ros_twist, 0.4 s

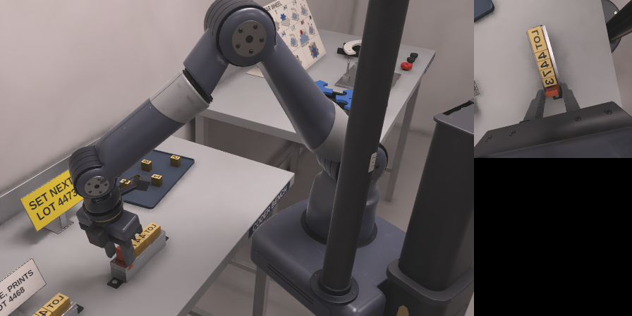R 260 420 60, 9 -20 -98, -92 -39 0, 35. Base. Camera -456 751 740, 65 -56 -51, -63 -77 4

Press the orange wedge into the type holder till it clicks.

twist: {linear: {x: -0.005, y: -0.010, z: 0.095}, angular: {x: 0.12, y: -0.02, z: -0.01}}
gripper: {position: 0.045}
cmd_vel: {linear: {x: 0.000, y: 0.000}, angular: {z: 0.000}}
